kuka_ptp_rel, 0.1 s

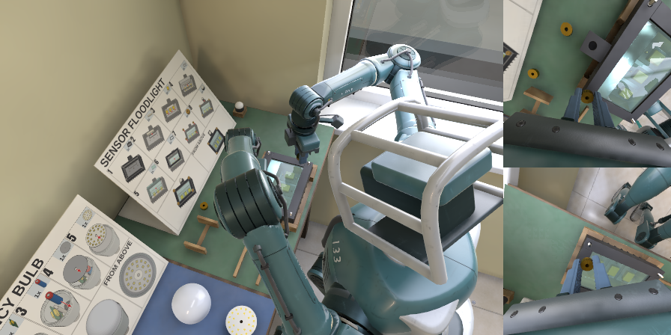R joints 98 63 -86 130 -80 96 -162, 339 -229 869, 1 0 -100, -76 65 -1, 21. L joints 140 -15 -139 89 -19 53 172, 408 -59 860, 0 0 -100, -87 -49 0, 21. Torso joints 243. Base. Camera 77 351 1721, 34 -46 -82, -84 -54 -5

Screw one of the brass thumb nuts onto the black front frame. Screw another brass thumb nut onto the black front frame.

R: PTP_REL {A1 -0.16, A2 0.29, A3 -0.02, A4 0.28, A5 -0.01, A6 -0.17, A7 -0.26}
R: GRIP(16.8)
L: PTP_REL {A1 0.03, A2 -0.01, A3 0.01, A4 -0.07, A5 0.03, A6 0.08, A7 0.08}
L: GRIP(16.1)
